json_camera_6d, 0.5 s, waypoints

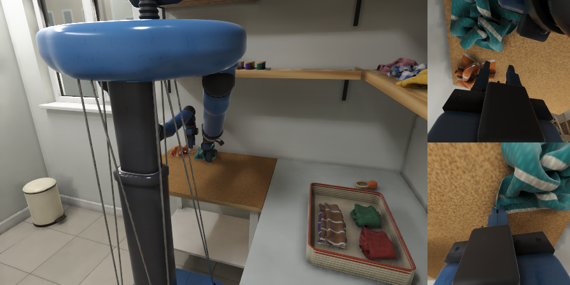R -27 111 1623, 3 92 39, 27 -39 88, 3. L -141 15 1645, 4 90 44, -23 44 -87, 38. Base. Camera 1460, -2 -94 -35
{"right": {"position": [-0.027, 0.111, 1.623], "rotation": [-0.962, -0.077, 0.261, 0.270, -0.386, 0.882], "gripper": 0.003}, "left": {"position": [-0.141, 0.015, 1.645], "rotation": [0.973, 0.068, -0.222, -0.229, 0.436, -0.870], "gripper": 0.038}, "base": [0.000, 0.000, 0.000]}

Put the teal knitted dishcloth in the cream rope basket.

{"right": {"position": [-0.014, 0.096, 1.612], "rotation": [-0.962, -0.077, 0.261, 0.270, -0.386, 0.882], "gripper": 0.005}, "left": {"position": [-0.141, 0.015, 1.645], "rotation": [0.973, 0.068, -0.222, -0.229, 0.437, -0.870], "gripper": 0.038}, "base": [0.000, 0.000, 0.000]}
